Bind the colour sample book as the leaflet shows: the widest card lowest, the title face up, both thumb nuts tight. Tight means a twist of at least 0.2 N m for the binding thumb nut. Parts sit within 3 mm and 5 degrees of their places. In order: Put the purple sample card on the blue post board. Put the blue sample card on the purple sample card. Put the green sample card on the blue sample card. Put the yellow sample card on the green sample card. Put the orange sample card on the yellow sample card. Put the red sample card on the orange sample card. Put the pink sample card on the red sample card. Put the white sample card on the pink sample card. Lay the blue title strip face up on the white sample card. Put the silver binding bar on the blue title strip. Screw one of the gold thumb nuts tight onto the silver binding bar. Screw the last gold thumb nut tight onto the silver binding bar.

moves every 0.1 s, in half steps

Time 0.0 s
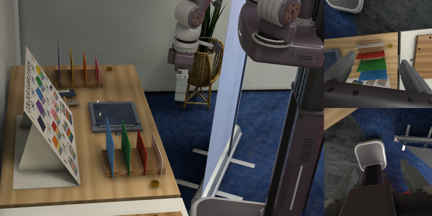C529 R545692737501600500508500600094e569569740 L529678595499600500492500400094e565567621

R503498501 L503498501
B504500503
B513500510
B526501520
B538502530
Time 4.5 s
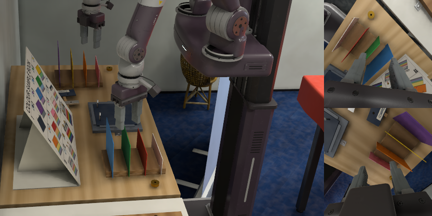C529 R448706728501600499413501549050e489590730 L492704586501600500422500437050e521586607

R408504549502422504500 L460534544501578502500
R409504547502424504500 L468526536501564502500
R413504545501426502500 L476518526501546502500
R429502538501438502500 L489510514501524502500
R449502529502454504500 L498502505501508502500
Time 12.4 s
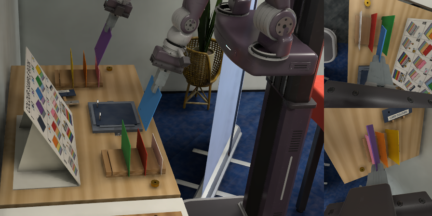C529 R466694735463593498409464480001e530586739 L510689613467594487408465483001e563575632

R524514455492500526500 L448506547497504528500
R520514461493498523500 L452508545498504525500
R518512466494498520500e576554495 L463510540501504522500e458508508
R515508469492498517500e590568502 L472514532502502519500e443504499
R518510472493498514500e577562501 L477518528502502519500e454516500
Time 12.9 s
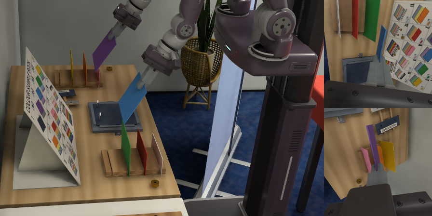C529 R470698725446584493418446482001e544595736 L499692623449585487416447485001e554578636

R518510477495498513500e548540499 L476518524501502517500e477514502
R520514465490498517500e527524492 L469524529503502521500e462536508
R524518446487496525500e509516485 L458534538504500529500e447554513
R529526432485494531500e491518474 L456538543505500531500e444564516
R530536428486496532500e474530461 L463530536504502524500
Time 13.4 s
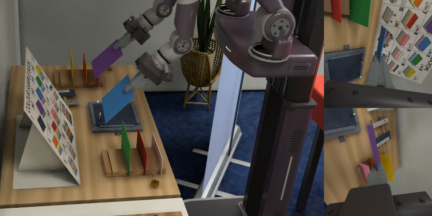C529 R475703712429568483433427487001e551603732 L489701632431572490430431484001e542590639

R528542424488498532500 L477518523503502516500
R528548420492500532500e461566426 L493506510502500510500
R529550417494500536500e459578407 L502500504502500504500e491506500
R528552415496500535500
R529552417495500533500e496606401 L502500499e497502499
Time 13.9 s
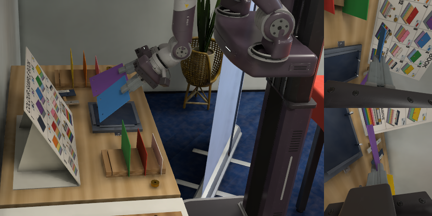C529 R481717690411542480459409492001e543622712 L486703634428568491434427483001e538595641

R530552419493500534500
R530548428496500530500
R524536446497500523500
R518524466498500514500
hold
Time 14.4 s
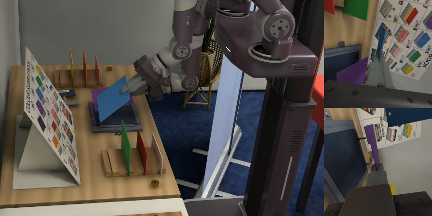C529 R487726675404521480479402495001e549646695 L486703634427568491434427483001e538595640

R504502498
R503500501500498500500
R503500501
hold
hold
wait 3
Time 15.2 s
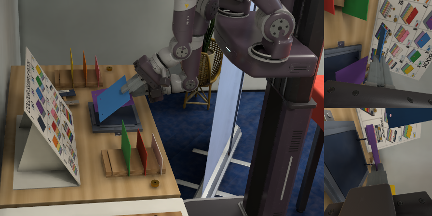C529 R487727675404521479479402495001e549646695 L486703634427568491434427483001e538595640

R502506505
R504514509498502501500
R504518509
R504520509499502498500
R503518507
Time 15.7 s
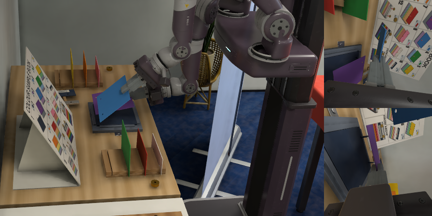C529 R487730676404521480479402496001e549650695 L486703634428568491434427483001e538595640

R504514505
R504510505
R505508502
R506506504
R508506503
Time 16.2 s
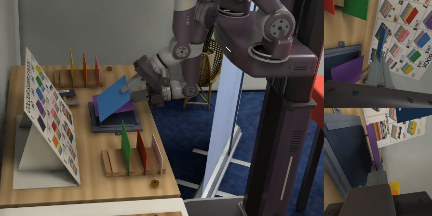C529 R488733677404520481481402497001e549653695 L486703634427568491434427483001e538595640

R509506505
R509506505
R509506505
R506508504
R503510503
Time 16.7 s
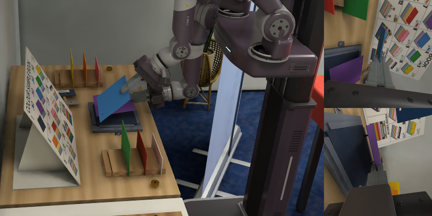C529 R488734677404519481482402497001e550654695 L486703634427568491434427483001e538595640

R501512502
R501520502
R499528503
R499528503
R499526503
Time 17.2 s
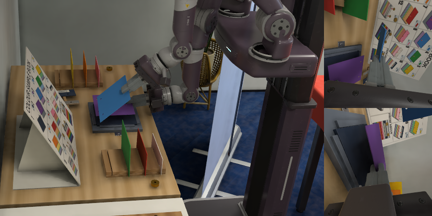C529 R489738677404518481482402496005e550659695 L487703634427568491434427483001e538595640

R501520502
hold
hold
hold
R501498502499500494500
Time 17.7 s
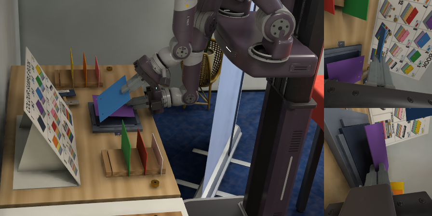C529 R488739677404518481482402497006e550661695 L486703634427568491434427483001e538595640

R501490502500500496500
R501480502
R502474504499500498500
R500468504500500496500
R500468504
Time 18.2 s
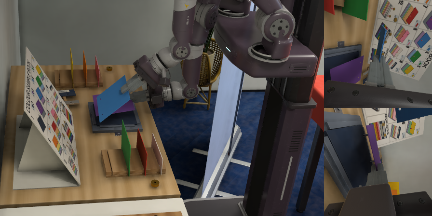C529 R488732677404519481481402496001e550654695 L486703634427568491434427483001e538595640

R501470502499500494500
R501478502
R500486500499500498500
hold
R501498502
hold
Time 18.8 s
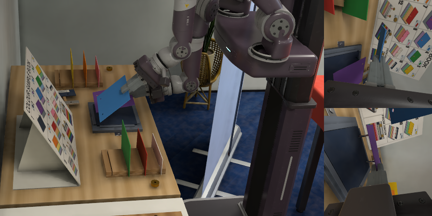C529 R488729677404521481479402497001e549648695 L486703634428568491434427483001e538595640

hold
R502506499
R501514497502500499500
R500516496
R501514497
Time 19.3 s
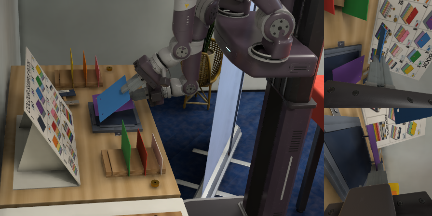C529 R488732676404522481479402496001e549650694 L486703634428568491434427483001e538595640

R503510501
R503506501499500498500
R505504502
R506504504
R508504503501500497500
